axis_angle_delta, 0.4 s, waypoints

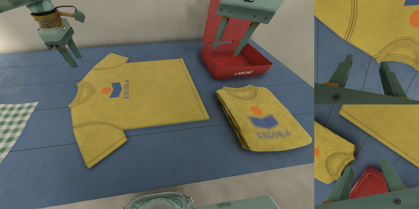R 540 -246 181, -1 0 -100, 68 73 -1, 50. L 681 260 90, 0 0 -100, -100 0 0, 50. Base. Head -7 54. Camera 241 -9 351, 58 -7 -81, -12 -99 0

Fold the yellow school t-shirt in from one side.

right position: 8.3 2.7 -4.9; rotation: -0.01 -0.02 -1.00 25.2
left position: 0.4 0.0 -1.4; rotation: -0.06 -1.00 -0.05 0.4
base: 0.0 0.0 0.0
head: 0.1 -0.2
